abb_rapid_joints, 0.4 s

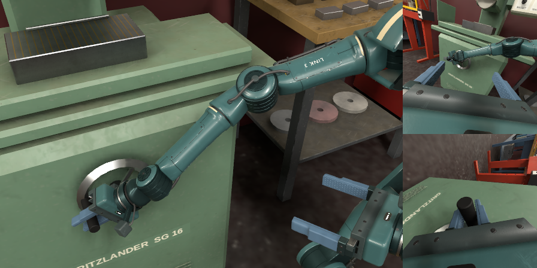R joints 72 22 -111 34 -147 28 -13, 750 -353 674, 77 -29 -57, 59 -1 81, 24. L joints 54 47 -74 133 13 -24 -130, 398 -30 910, 47 -87 -14, -88 -47 -2, 110. Torso joints 260. Camera 749 268 1391, -34 -70 -63, -90 43 1
T_ROB_R: MoveAbsJ [71.9,21.6,-111.4,33.9,-146.8,27.8,-12.7], vmax, fine, tool0;
T_ROB_R: g_MoveTo 24.2;
T_ROB_L: MoveAbsJ [54.1,47.3,-74.3,133.2,13.3,-24.3,-129.7], vmax, fine, tool0;
T_ROB_L: g_MoveTo 110.0;
Set_torso [260.0];

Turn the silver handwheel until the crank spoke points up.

T_ROB_R: MoveAbsJ [79.9,34.8,-110.8,59.7,-151.6,38.2,-8.7], vmax, fine, tool0;
T_ROB_R: g_MoveTo 22.3;
T_ROB_L: MoveAbsJ [54.0,47.3,-74.2,133.3,13.2,-24.3,-129.6], vmax, fine, tool0;
